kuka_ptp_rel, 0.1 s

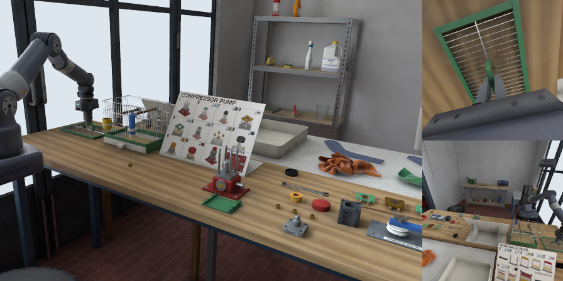R joints -21 64 53 -1 63 -69, 623 214 869, 0 -1 -100, 100 1 0, 11. Torso joints 531. Base. Camera -559 -1224 1362, 82 48 -30, 52 -85 4

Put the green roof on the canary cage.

PTP_REL {A1 0.02, A2 -0.62, A3 0.10, A4 0.00, A5 0.50, A6 -0.03}
GRIP(0.0)
